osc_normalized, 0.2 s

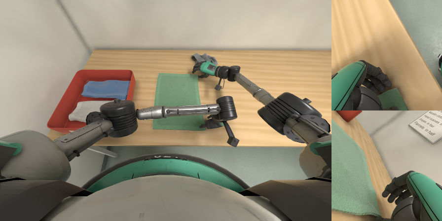R 666 -210 833, 49 28 -82, 37 79 49, 36, tips 15 20 124, 21 73 126, 4 70 126, -14 73 123, -29 75 110. L 296 -202 833, 9 43 -90, -21 89 41, 36, tips 15 -20 124, 21 -72 126, 4 -70 126, -13 -74 122, -29 -74 110. Base. Head 0 57. Camera 93 0 1355, 49 0 -87, 0 -100 0

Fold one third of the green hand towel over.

[-0.007, -0.021, 0.031, 0.000, 0.000, 0.000, 0.08, 0.000, 0.000, 0.000, 0.000, 0.000, 0.000, -0.001, 0.033, -0.005, -0.001, 0.008, -0.002, 0.000, 0.008, 0.000, -0.001, -0.021, 0.033, 0.000, 0.000, 0.000, 0.06, 0.000, 0.000, 0.000, 0.000, -0.005, -0.008, -0.001, -0.033, -0.005, 0.004, -0.010, -0.006, 0.010, -0.024, -0.003, 0.000, 0.000, 0.000, 0.000, 0.000]
